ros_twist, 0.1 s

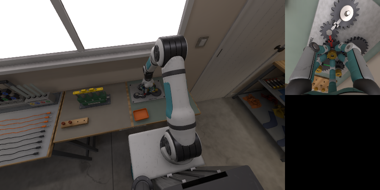R 589 3 49, 0 0 -100, 89 -46 0, 33, tips 0 -24 146, 24 -8 147, 15 20 147, -14 20 147, -23 -8 146. Base. Head -12 56. Camera 13 172 854, 55 -12 -83, -21 -98 0

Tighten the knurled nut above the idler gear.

twist: {linear: {x: 0.000, y: 0.000, z: 0.000}, angular: {x: 0.00, y: 0.00, z: 2.05}}
gripper: {position: 0.033}
thumb: {thumb_x: 0.000, thumb_y: 0.000, thumb_z: 0.000}
index: {index_x: 0.000, index_y: 0.000, index_z: 0.000}
middle: {middle_x: 0.000, middle_y: 0.000, middle_z: 0.000}
ring: {ring_x: 0.000, ring_y: 0.000, ring_z: 0.000}
little: {little_x: 0.000, little_y: 0.000, little_z: 0.000}
cmd_vel: {linear: {x: 0.000, y: 0.000}, angular: {z: 0.00}}
head: {pan: 0.00, tilt: 0.00}
